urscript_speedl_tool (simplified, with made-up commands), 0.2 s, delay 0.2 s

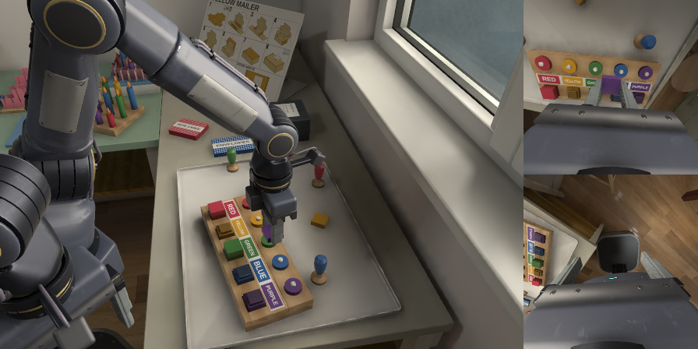R -213 437 224, 0 100 0, -64 0 -77, 110. L 8 575 536, 0 100 1, 36 1 -93, 32. Base. Camera 688, -1 63 77, 100 2 0

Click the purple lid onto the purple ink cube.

right: speedl(in_tool([0.000, 0.002, 0.000, 0.00, 0.00, 0.00]), a=5)
right: rq_move(0)
left: speedl(in_tool([-0.121, 0.144, 0.046, -0.04, 0.03, 0.05]), a=5)
left: rq_move(206)
set_base([0.000, 0.000, 0.00])
